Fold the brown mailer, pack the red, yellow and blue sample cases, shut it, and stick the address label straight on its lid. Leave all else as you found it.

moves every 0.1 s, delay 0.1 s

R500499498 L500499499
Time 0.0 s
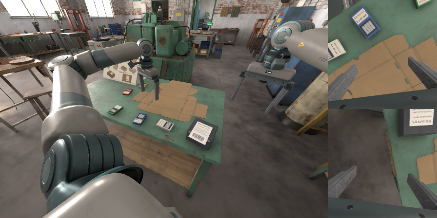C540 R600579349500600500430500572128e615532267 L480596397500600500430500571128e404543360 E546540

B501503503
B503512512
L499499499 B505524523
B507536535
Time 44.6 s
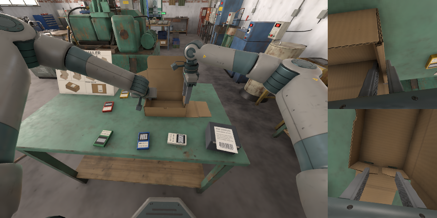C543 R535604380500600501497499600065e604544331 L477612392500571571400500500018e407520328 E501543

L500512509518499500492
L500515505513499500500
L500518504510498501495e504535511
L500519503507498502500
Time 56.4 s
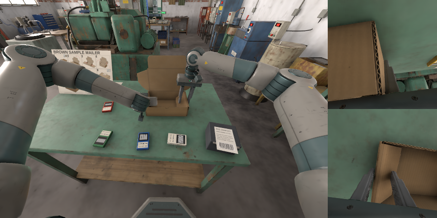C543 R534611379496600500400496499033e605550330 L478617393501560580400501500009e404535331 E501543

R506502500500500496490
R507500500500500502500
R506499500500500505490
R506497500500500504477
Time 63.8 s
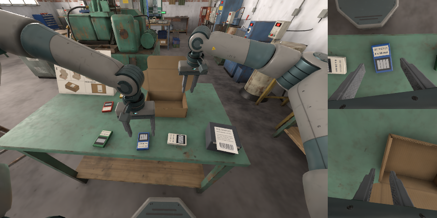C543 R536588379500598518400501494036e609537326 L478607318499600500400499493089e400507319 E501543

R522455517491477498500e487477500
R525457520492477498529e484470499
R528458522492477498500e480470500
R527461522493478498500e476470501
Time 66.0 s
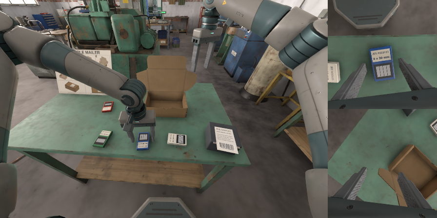C543 R550563391500600500413500450079e599520326 L478619318499600500400499493082e402514323 E501543

hold
L500500499500500500497
hold
L500499499500500500477
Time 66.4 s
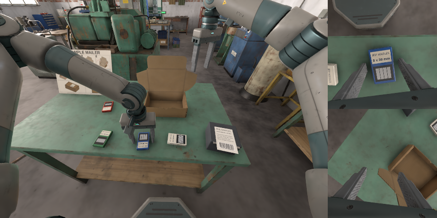C543 R550563391500600500413500450079e599520326 L478621318499600500400499493079e403516324 E501543

hold
hold
hold
L500499499500500500492
hold
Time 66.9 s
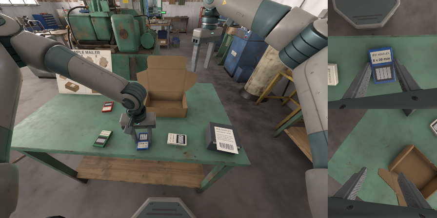C543 R550563391500600500413500450079e599520326 L478620318500600500400500493055e403516324 E501543

L500496499
L500479499
L500462499e493476486
L500463499e494478487
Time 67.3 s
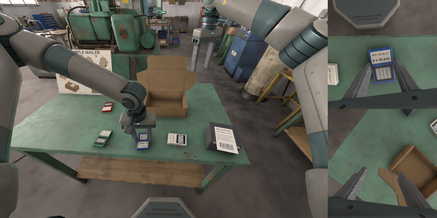C543 R550563391500600500413500450079e599520326 L478618318499600500400499493054e402513322 E501543

Le497485492
L500491499
hold
hold
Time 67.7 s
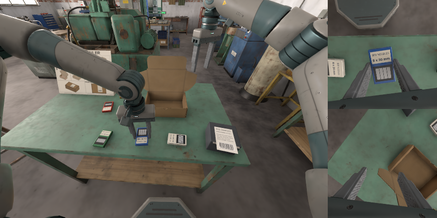C543 R550563391500600500413500450079e599520326 L478610318500600500400500493054e401509320 E501543

hold
L512490517501501500500
L524482535501502500500
L534474550500502500500
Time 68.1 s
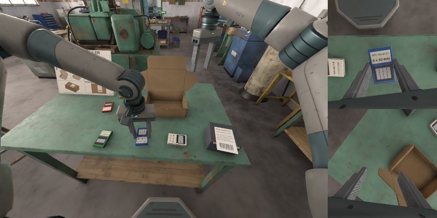C543 R550563391501600500413500450079e600520326 L480609320500600500400500493054e403509321 E501543

L538472554500503500500
L538473556
L538475556501503499500e538502513
L539479557501503499500e542505514
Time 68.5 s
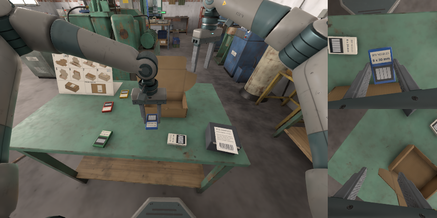C543 R550563391500600500413500450079e599520326 L492601338499600499400499496054e414509325 E501543

L540484559501503499500e546509515
L541491560501503500500e549515517
L541497560501503500500e553520517
L541500560502503500500e556523516
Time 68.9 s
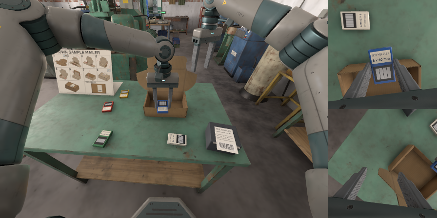C543 R550563391500600500413500450079e599520326 L505596358499600498400499500054e429512330 E501543

L539505558502503500500e557526514
L533518549502503500500e550531513
L525534538e540536512
L514551522e525538511
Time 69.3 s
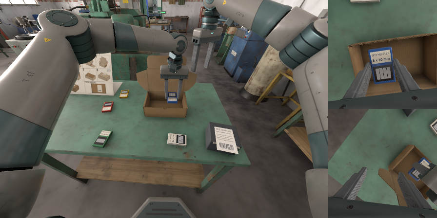C543 R550563390500600500413500450079e599520326 L517599376499600499400499503054e446521334 E501543

L506559511e513538510
L501552503e505533508
L499539500e502526506
L499521499e501515503
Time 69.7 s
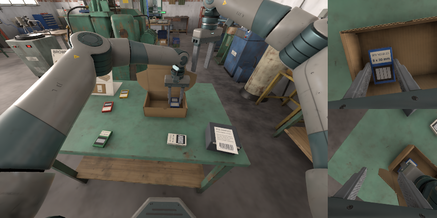C543 R550563390500600500413500450079e599520326 L519615380499600499400499504054e449529336 E501543

L499510499500500499510
L499502499500500499508
hold
hold
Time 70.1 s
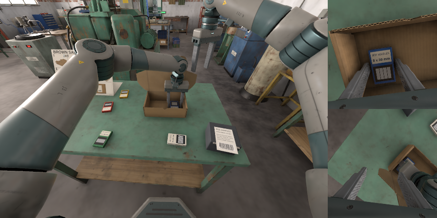C543 R550563390500600500413500450079e599520326 L520620380500600500400500504062e448533337 E501543

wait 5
L499498498
hold
hold
L499499499
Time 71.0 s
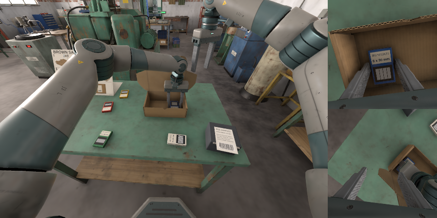C543 R550563390500600500413500450079e599520326 L519620380500600500400500504062e448533337 E501543

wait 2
L498476500
L496454500
L489439500501503500500e490469492
L478443499501507500503e479470491
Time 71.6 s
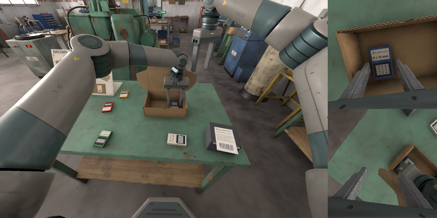C543 R550563390500600500413500450079e599520326 L518609380500600500400500504062e447527336 E501543

L459460498502514499500e458477492
L442477497502520498506e440488493
L431489497503523497500e427496491
L427494496503525497506e424501488
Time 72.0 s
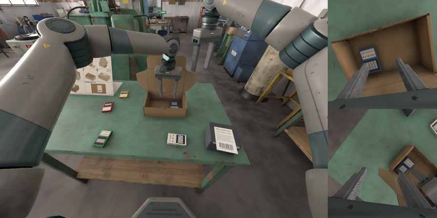C543 R550563391500600500413500450079e599520326 L503599380502600503403501523070e430520333 E501543

L426495495503525497500e426505485
L427495495502525498507e429508482
L427496495502525498500e431511479
L427498496503525498507e434513476
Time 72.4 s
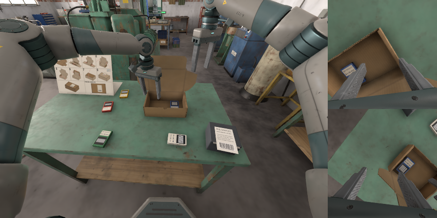C543 R550563391500600500413500450079e599520326 L479598379507600505413503550083e405521327 E501543

L427501497503525497500e436517474
L427504498503525497506e440519472
L427507499503525497500e444521471
L428509499503525498507e450522471
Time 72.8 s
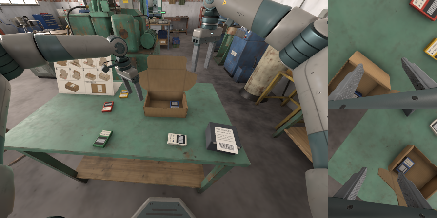C543 R550563391500600500413500450079e600520326 L459598378511599506428504570096e389525320 E501543

L428511500503525498500e454524471
L429512500503525498506e459523471
L428512500503525498500e463523472
L429513500503525498515e467521472
